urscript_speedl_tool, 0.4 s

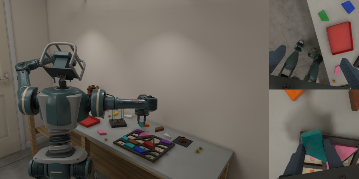R 83 686 1507, 0 100 0, 96 0 -29, 37. L -580 389 1623, 1 100 0, 93 0 38, 110. Base. Camera 764, 1 26 97, 100 -4 0

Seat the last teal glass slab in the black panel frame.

speedl(in_tool([-0.226, 0.155, 0.002, 0.02, 0.00, 1.60]), a=5) # right
rq_move(255) # right
speedl(in_tool([0.000, 0.000, 0.000, 0.00, 0.00, 0.00]), a=5) # left
rq_move(0) # left
set_base([0.000, 0.000, 0.000])
